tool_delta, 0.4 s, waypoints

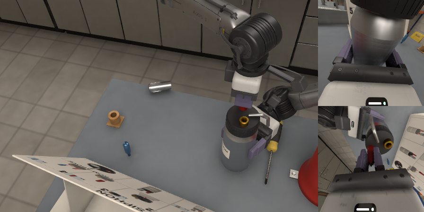R 140 601 488, 0 100 0, -34 0 -94, 17. L 138 751 466, -74 1 -67, -67 -1 74, 78. Camera 843, -7 78 62, 100 9 0

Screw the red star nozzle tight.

R500500500500501532483 L500500500501499500488
